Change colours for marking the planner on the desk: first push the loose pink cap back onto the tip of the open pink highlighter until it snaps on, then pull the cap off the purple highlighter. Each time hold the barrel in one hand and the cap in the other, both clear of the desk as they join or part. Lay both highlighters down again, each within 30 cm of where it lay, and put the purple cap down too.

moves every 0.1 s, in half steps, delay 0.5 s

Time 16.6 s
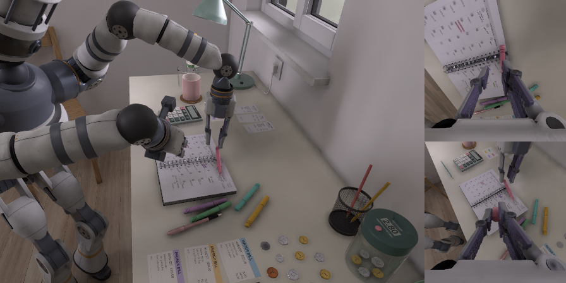C536 R484613393520571568595501470012e408583340 L509637436494600501600506502026e450554437

L500516502
L500530504498500500500
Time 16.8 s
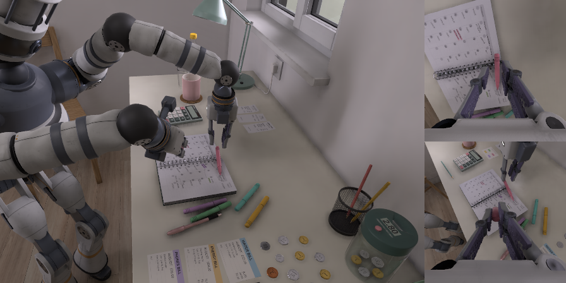C536 R484613393520571568595502470012e408583340 L511638437497599514600501507026e449559430

L498542504
L498542504
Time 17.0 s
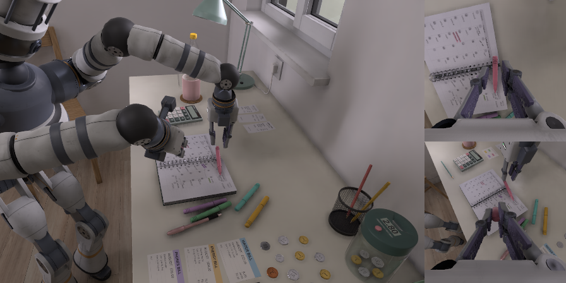C536 R484613393520571568595501470012e408583340 L512638438498598518600500509026e449560429

L498538502
L500532502
